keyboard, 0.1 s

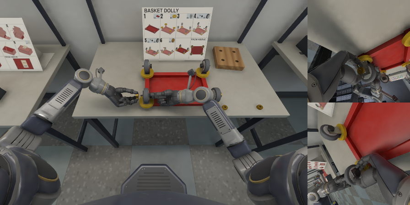R -6 512 372, -100 0 -1, 0 87 50, 31, tips 15 24 125, 24 69 125, 6 70 125, -10 40 66, -21 39 59. L -89 513 368, 100 0 -1, 0 -98 17, 20, tips 15 -28 125, 24 -62 125, 7 -63 126, -10 -43 56, -22 -42 51. Base. Head 0 57. Camera 598, 0 84 54, 100 0 0

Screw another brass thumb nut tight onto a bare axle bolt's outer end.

R> x10 L> x15
